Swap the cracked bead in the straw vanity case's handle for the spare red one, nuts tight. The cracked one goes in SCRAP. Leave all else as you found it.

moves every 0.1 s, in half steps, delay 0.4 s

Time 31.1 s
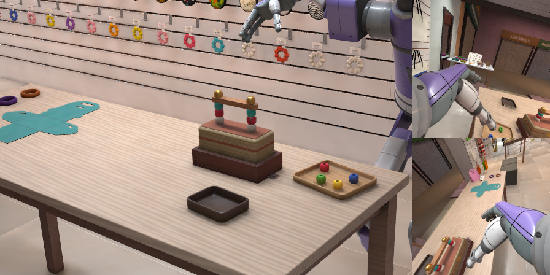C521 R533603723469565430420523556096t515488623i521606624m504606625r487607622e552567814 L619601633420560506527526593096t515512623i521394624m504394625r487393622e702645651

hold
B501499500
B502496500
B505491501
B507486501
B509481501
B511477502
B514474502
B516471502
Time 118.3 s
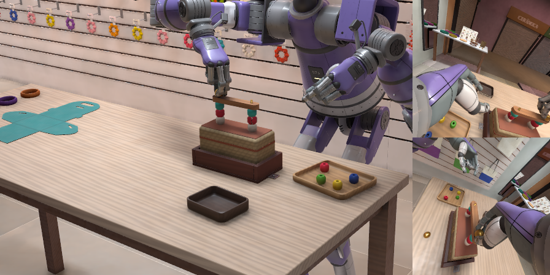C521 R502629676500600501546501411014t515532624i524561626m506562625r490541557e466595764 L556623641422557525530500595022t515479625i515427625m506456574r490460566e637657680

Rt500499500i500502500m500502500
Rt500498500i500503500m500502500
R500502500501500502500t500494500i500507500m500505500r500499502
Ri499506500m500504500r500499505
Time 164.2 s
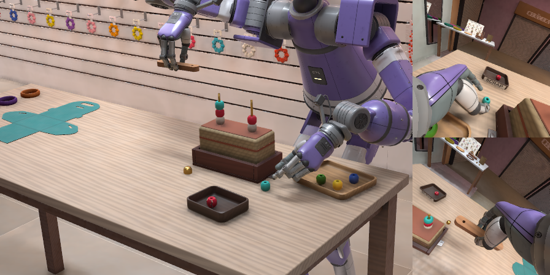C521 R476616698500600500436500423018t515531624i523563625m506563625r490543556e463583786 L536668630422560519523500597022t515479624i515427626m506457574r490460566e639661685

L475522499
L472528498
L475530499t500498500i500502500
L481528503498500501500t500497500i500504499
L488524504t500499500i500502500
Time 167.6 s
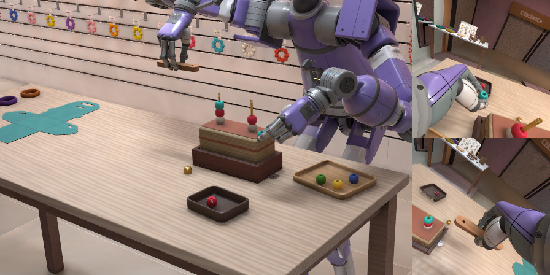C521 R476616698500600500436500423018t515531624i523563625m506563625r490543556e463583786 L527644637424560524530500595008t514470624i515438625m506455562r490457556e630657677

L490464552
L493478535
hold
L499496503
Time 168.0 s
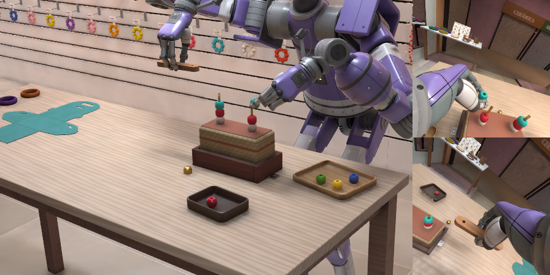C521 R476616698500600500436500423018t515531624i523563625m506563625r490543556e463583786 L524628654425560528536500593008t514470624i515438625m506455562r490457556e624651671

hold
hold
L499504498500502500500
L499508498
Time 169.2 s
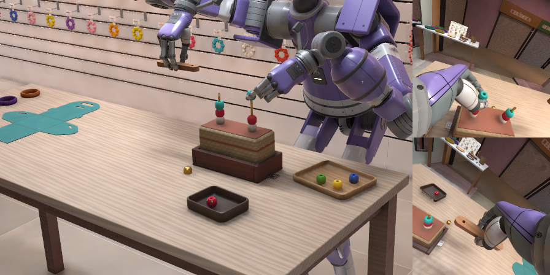C521 R476616698500600500436500423018t515531624i523563625m506563625r490543556e463583786 L523628658426560530537500593008t514470624i515438625m506455562r490457556e623652671

hold
hold
hold
L500516500
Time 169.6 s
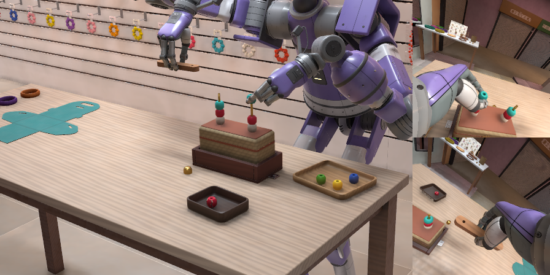C521 R476616698500600500436500423018t515531624i523563625m506563625r490543556e463583786 L523630658426560530537500593008t514470624i515438625m506455562r490457556e624653672

L500534500
L500540500
L500536500t501492498i501508498
L500522500t500497499i500503499
L500508500t500501500i500499500
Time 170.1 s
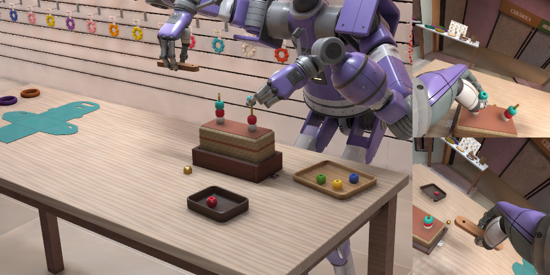C521 R476616698500600500436500423018t515531624i523563625m506563625r490543556e463583786 L523633658426560530537500593008t515470624i515438625m506455562r490457556e625654673

Lt500501500i500499500
Lt500502500i500498500
Lt500502500i500498500
Lt500506500i500494500m500500502r500501502
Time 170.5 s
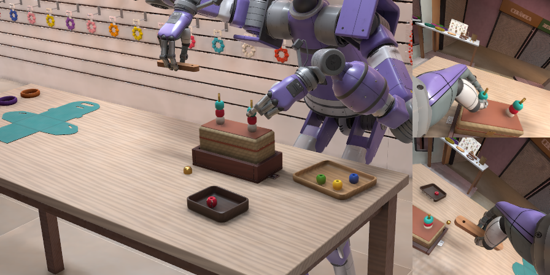C521 R476616698500600500436500423018t515531624i523563625m506563625r490543556e463583786 L523638658426560530537500593010t514471624i515437625m506455562r490457556e627657676

Lt501506500i500493500m500503504r500501505
Li500494500m500502507r500502506
Lm500501507r500501506
Lt500501500m500500506r500501505
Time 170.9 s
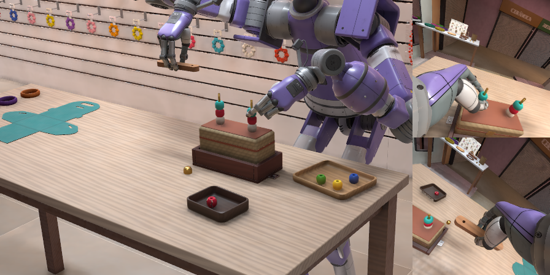C521 R476616698500600500436500423018t515531624i523563625m506563625r490543556e463583786 L523638658426560530537500593013t514473624i515434625m506455562r490458556e627657676

Lm500499505
Lr500500502
hold
hold
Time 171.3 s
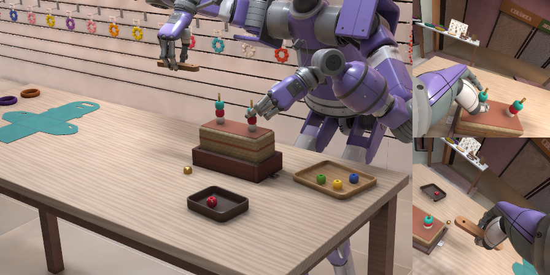C521 R476616698500600500436500423018t515531624i523563625m506563625r490543556e463583786 L523638658426560530537500593021t515478624i515427625m506457571r490460564e627657676

R516504488 L515484495
R533508472 L533468486
R550512457 L549462478501498502500
R561514447 L559462471
R568514444e526488427 L571468463501496502500
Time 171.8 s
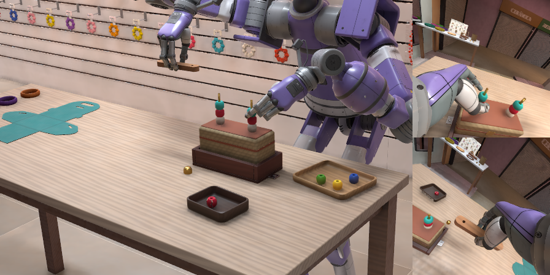C521 R476616698500600500436500423018t515531624i523563625m506563625r490543556e463583785 L523638658426560530537500593022t515479624i515427625m506457574r490460566e628656675

R569516441e533486426 L582472455501494502500
R571516440e537490426 L584476454502494504500
R572516442e541492426 L581478456502494504500
R568516444 L565482464
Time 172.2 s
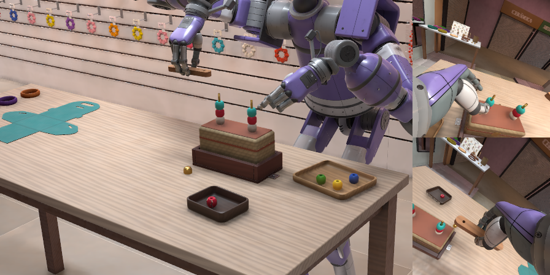C521 R487619688500600500436500423018t515531624i523563625m506563625r490543556e467581771 L534630653425560529536500593022t515479624i515427625m506457574r490460566e638650675

R562516449 L545486473501496502500
R550514457 L524494486
R534506470
R517504485
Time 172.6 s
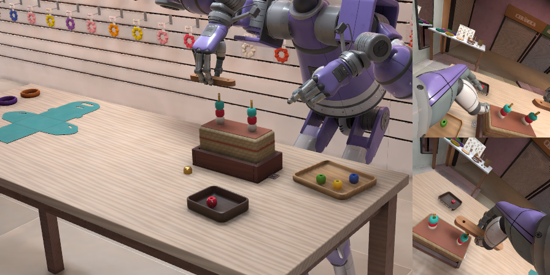C521 R502622676500600500436500423018t515531624i523563625m506563625r490543556e476579755 L552625644422557526532500595022t515479624i515427625m506457574r490460566e650647679

hold
hold
hold
hold
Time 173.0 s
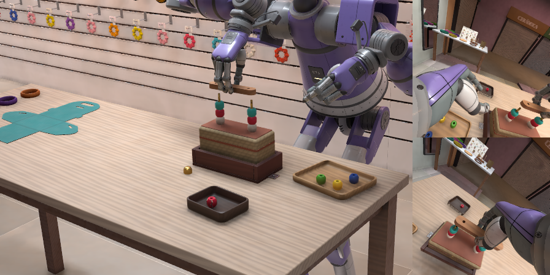C521 R512625667500600500436500423018t515531624i523563625m506563625r490543556e482580747 L556623641422557525531500595022t515479624i515427625m506457574r490460566e651646680

R501504502
R503508501
R502510499
R500510500
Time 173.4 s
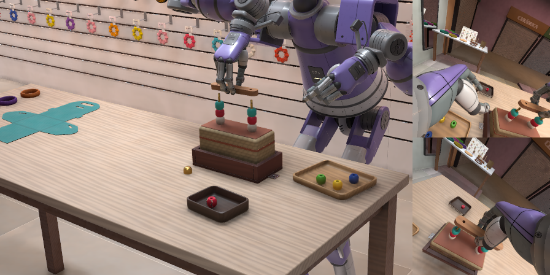C521 R512625667500600500436500423018t515531624i523563625m506563625r490543556e482580747 L556623641422557525531500595022t515479624i515427625m506457574r490460566e651646680

R500510500
R500510500
R500510500t501519493
R500510500
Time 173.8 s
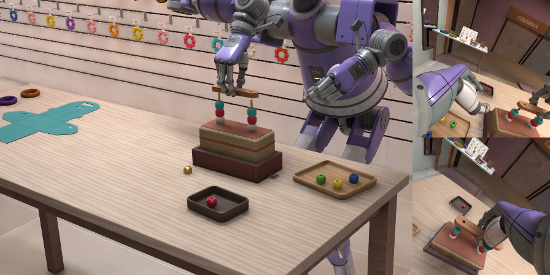C521 R512627667500600500436500423018t515531624i523563625m506563625r490543556e481581747 L556623641422557525531500595022t515479624i515427625m506457574r490460566e651646680

R500510500
R500510500
hold
hold
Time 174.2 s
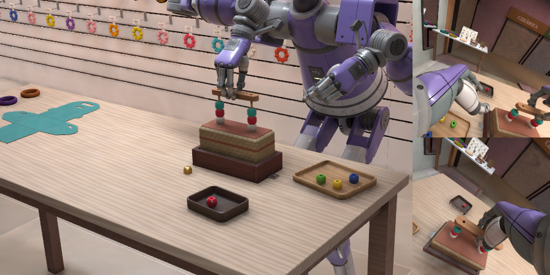C521 R512629667500600500436500423018t514531624i523563625m506564625r490543556e481582746 L556623641422557525531500595022t515479624i515427625m506457574r490460566e651646680

hold
R500512500e500500500
R500522500t501514496i499493498m500494498e499506498
R500516500t500505499i500498499m500498499e499506498
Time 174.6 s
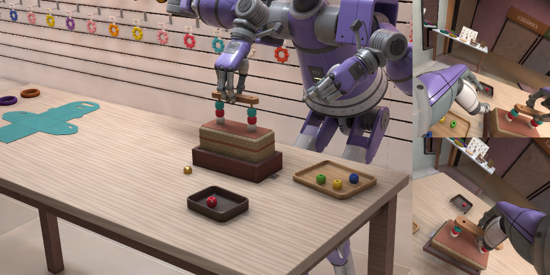C521 R512631667500600500436500423018t514531623i523563625m506564625r490543556e481583746 L556623641422557525531500595022t515479624i515427625m506457574r490460566e651646680

R500506500t500499500i500501500m500501500
Rt500499500i500501500m500501500
Rt500499500i500502500m500502500
Rt500498500i500502500m500502500
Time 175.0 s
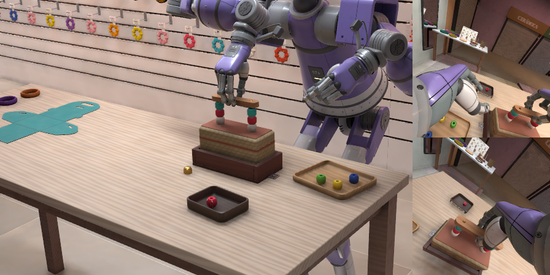C521 R512634667500600500436500423019t514531624i523564625m506564625r490543556e481584746 L556623641422557525531500595022t515479624i515427625m506457574r490460566e651647680

Rt500494500i500505500m500506500r500499502
Rt501493500i500505500m500506500r500499505
Rr500497506
Rr500498506
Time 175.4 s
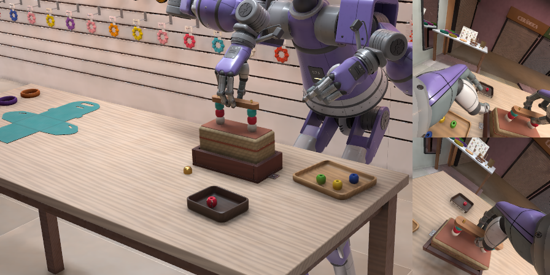C521 R512634667500600500436500423023t514529624i523566625m506567626r490543556e481584746 L556623641422557525531500595022t515479624i515427625m506457574r490460566e651646680

Ri501501501r500499505
hold
Rt500499501r500500502
hold
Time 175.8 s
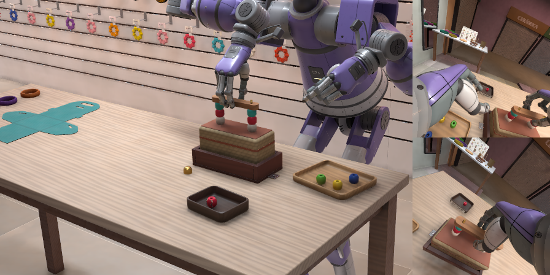C521 R512634667500600500436500423035t515522624i523571625m506572626r490540562e481584746 L556623641422557525531500595022t515479624i515427625m506457574r490460566e651646680

hold
R500476500t500501500m500499500
R497452499
R483442497500496500500
R464450495500488500500
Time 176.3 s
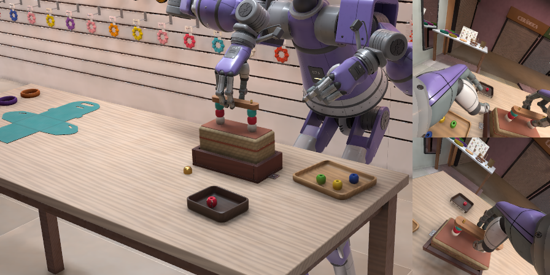C521 R512634667500600500436500423037t515521625i524572626m506573626r490540566e481584746 L556623641422557525531500595022t515479624i515427625m506457574r490460566e651647680

R432468489500476500500e472500534
R410492484500468500500e461520539
R404508483500464500500e461528539
R420516486497462499500
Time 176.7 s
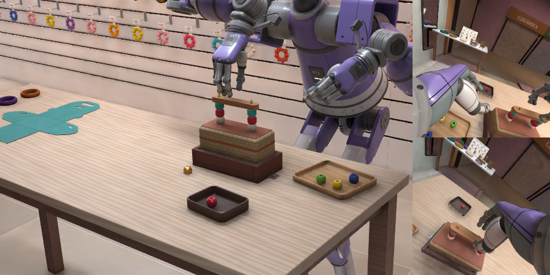C521 R509623667500600500439500421035t515522625i524572626m506572626r490540566e480580749 L556623641422557525531500595022t515479624i515427625m506457574r490460566e651646680

R434532488498462501500
R444548490500462500500
R458568492500462500500
R468586494498462501500
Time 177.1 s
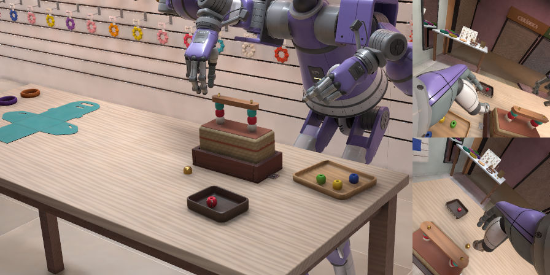C521 R490623663500600500461500408035t515522625i524572626m506572626r490540566e473585756 L556623641422557525531500595022t515479624i515427625m506457574r490460566e651647680

R480600496498462501500
R488606499500464500500e492560506
R496606500500466500500e497558499
R500600500500466500500e502558499
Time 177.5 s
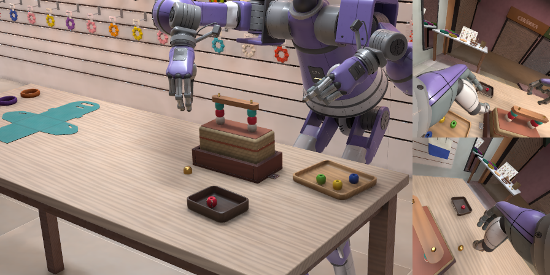C521 R481637662500600500489500401035t515522625i524572626m506572626r490540566e468597759 L556623641422557525531500595022t515479624i515427625m506457574r490460566e651646680

R500582500500472500500
R500556500498480501500
R500530500
R500510500500496500500
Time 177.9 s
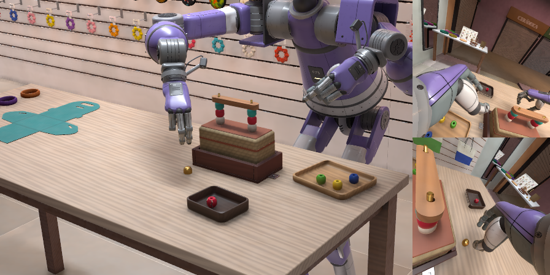C521 R479659661501600500515500401035t515522625i524572626m506572626r490540566e467610759 L556623641422557525530500595022t515479624i515427625m506457574r490460566e651646680

R500500500
hold
R500502500
R500520500
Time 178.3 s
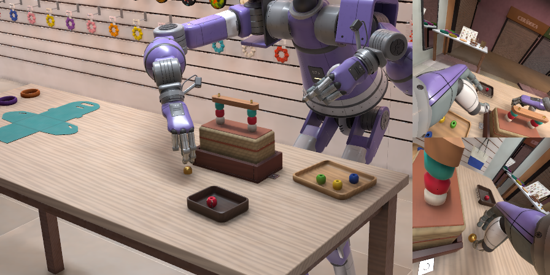C521 R479667661500600500524499403035t515522625i524572626m506572626r490540566e468615758 L556623641422557525531500595022t515479624i515427625m506457574r490460566e651646680

R503538501t500501500i500498500m500499500
R503542501t500506499i499495499m500497499
R500536500t500502500i500498500m500498500
R500520500
Ri500501500
